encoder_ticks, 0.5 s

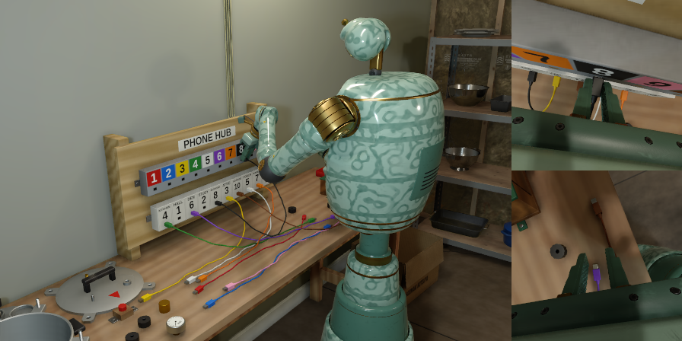R joints 89 28 -136 122 -139 94 -8, 265 -246 119, -9 -45 -89, -99 16 1, 26. L joints 48 -3 -42 85 48 -121 84, 567 22 271, 53 2 -85, 1 -100 -2, 14. Torso joints 448. Base. Camera -654 1361 818, 62 -72 -32, -76 -65 -2
3058,2371,505,3432,465,3120,1953,26,2599,2019,1575,3018,2592,670,2999,14,448,0,0,2048

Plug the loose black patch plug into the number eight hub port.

3058,2371,505,3431,465,3120,1952,26,2596,2018,1576,3019,2589,665,3006,26,448,-1,0,2048
